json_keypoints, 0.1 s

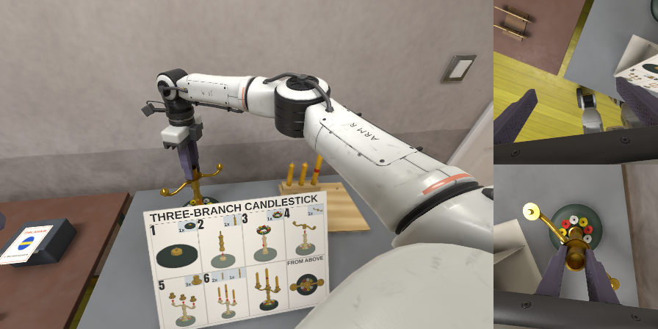R 627 -222 203, 0 0 -100, 59 -80 0, 29. L 470 170 384, 0 0 -100, 0 -100 0, 128. Base. Head -38 37. Camera 138 -53 598, 63 -49 -60, -61 -79 0
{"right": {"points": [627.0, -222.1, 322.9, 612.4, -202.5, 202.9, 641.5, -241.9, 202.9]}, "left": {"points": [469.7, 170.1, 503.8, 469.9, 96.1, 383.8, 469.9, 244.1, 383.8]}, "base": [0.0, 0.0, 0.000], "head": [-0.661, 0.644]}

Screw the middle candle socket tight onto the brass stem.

{"right": {"points": [626.9, -222.1, 322.9, 608.2, -196.3, 202.9, 645.7, -248.1, 203.0]}, "left": {"points": [469.9, 170.1, 503.7, 470.0, 96.1, 383.8, 470.0, 244.1, 383.7]}, "head": [-0.658, 0.644]}
